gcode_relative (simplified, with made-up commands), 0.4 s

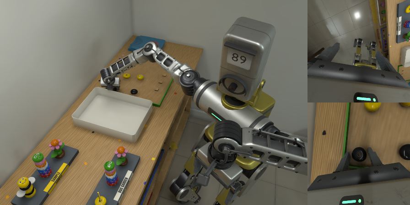R 166 -752 25, -32 -38 -87, -77 64 0, 53. L 358 186 400, 0 0 -100, 0 -100 0, 110. Base. Camera 720 382 1069, -44 -58 -69, -80 61 1

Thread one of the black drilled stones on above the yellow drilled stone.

T1 G91 G1 X-0.5 Y-0.6 Z0.0 A-0.1 B0.0 C-0.1 S45.2
